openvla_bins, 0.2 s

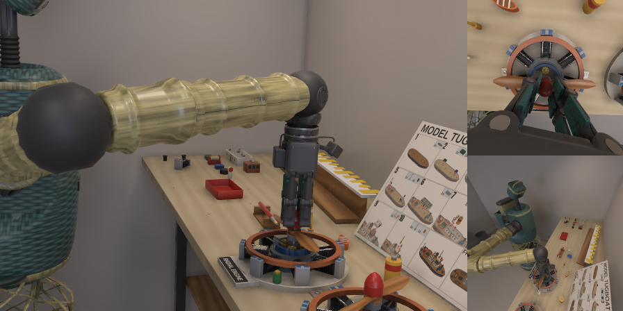R 119 113 1121, -4 97 22, 3 22 -97, 24. Camera 457, 4 -98 -21

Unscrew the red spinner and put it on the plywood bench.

128 127 128 131 59 113 41
